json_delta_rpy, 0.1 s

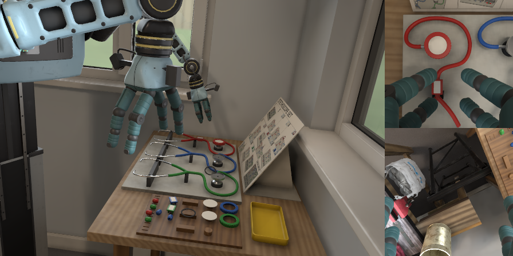R 535 -68 334, 0 0 -100, 0 100 0, 112, tips 19 -66 131, 19 66 131, -19 66 131, -19 -66 131. L 235 664 147, 31 17 -94, 46 -89 -1, 24, tips 19 20 131, 19 -20 131, -19 -20 131, -19 20 131. Base. Camera 868 -474 522, -49 81 -31, 83 54 9

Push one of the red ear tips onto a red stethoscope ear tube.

{"left": {"position": {"x": 3.6, "y": -15.4, "z": -2.8}, "rotation": {"roll": -0.1, "pitch": -0.1, "yaw": -0.2}}}
